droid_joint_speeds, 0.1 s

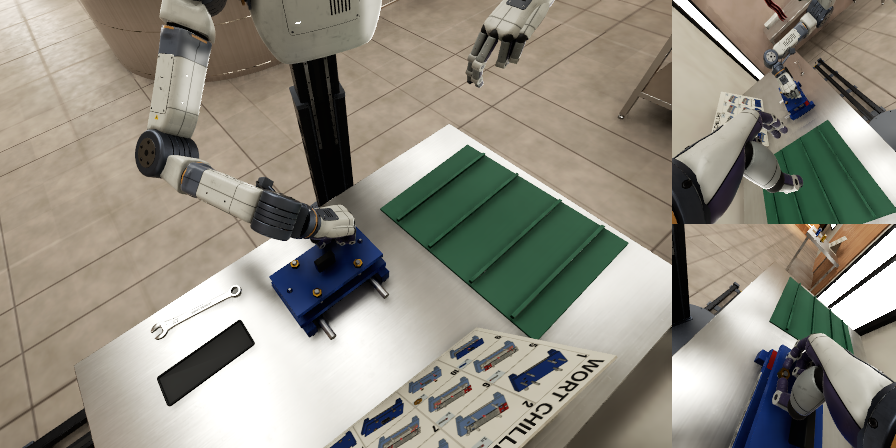R joints 38 33 -47 91 82 -82 -67, 476 -115 86, 0 -1 -100, -27 96 0, 6, tips 17 32 106, 19 61 108, 7 44 73, -10 40 65, -22 40 59. L joints 107 83 -95 129 114 -64 -25, 388 243 347, 0 0 -100, -37 93 0, 70, tips 15 -5 125, 24 -89 125, 6 -89 125, -10 -40 66, -22 -40 59. Torso joints 839. Base. Camera 898 -171 745, -57 9 -82, 29 95 -10

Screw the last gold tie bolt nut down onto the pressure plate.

[-0.54, 0.23, 0.22, 0.76, -1.18, 0.81, 2.25, 1.00, 0.000, 0.000, 0.000, 0.000, 0.000, 0.000, 0.000, 0.000, 0.000, 0.000, 0.000, 0.000, 0.002, 0.000, -0.014, 0.00, 0.00, 0.00, -0.01, 0.00, 0.00, -0.01, 0.27, 0.000, 0.000, 0.000, 0.000, 0.000, 0.000, 0.000, 0.000, 0.000, 0.000, 0.000, 0.000, 0.000, 0.000, 0.000, 0.000, 0.000, 0.000, 0.00]
